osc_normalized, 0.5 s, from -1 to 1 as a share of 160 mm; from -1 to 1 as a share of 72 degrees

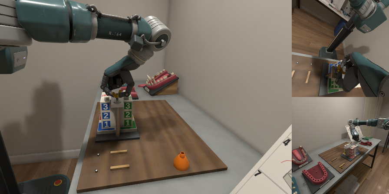R 456 -333 983, -1 0 -100, -83 56 1, 4, tips 18 33 106, 19 58 108, 6 45 62, -10 42 56, -22 41 51. Camera 378 -785 1151, 34 88 -34, 94 -35 5

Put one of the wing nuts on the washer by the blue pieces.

[0.003, 0.000, -0.032, 0.000, 0.000, 0.000, 1.00, 0.000, 0.000, 0.000, 0.000, 0.000, 0.000, 0.000, 0.000, 0.000, 0.003, 0.009, -0.009, 0.000, 0.000, 0.000]
